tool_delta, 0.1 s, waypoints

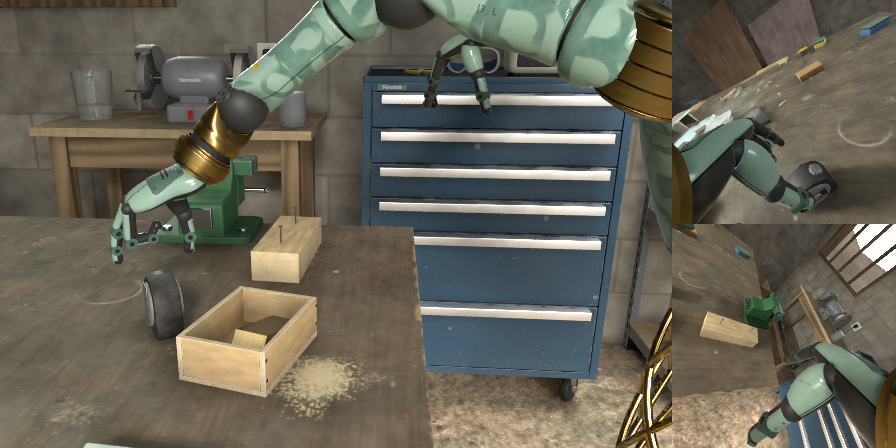R 166 102 875, 0 100 0, -64 0 77, 81, tips 13 -10 103, 18 89 104, 3 90 105. L -213 250 693, -12 97 23, 89 0 46, 48, tips 13 2 104, 13 -80 105, 5 -36 62. Camera 352, 0 30 95, 100 0 0

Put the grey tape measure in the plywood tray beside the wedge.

R500500500500500500500 L496500514500500500482t500487500i500513500m500500500
